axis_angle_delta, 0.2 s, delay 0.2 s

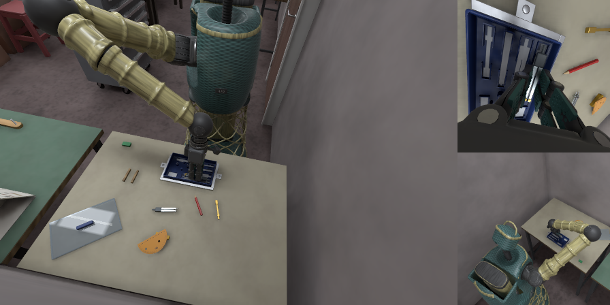R 630 -89 39, 27 -7 -96, 95 -16 28, 15. Base. Camera 1061 -32 776, -60 8 -80, 0 99 10

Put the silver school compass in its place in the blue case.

position: 0.1 0.0 -0.7; rotation: 0.34 -0.93 0.08 0.1; gripper: 0.9
base: 0.0 0.0 0.0
